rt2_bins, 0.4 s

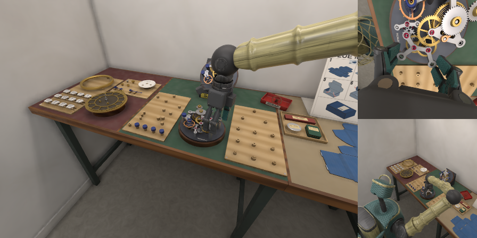R 624 -42 72, 0 -1 -100, 89 -46 0, 85. Base. Camera 136 15 453, 78 14 -61, 17 -99 0

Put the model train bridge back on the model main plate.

0 128 127 126 128 128 128 82 128 128 128
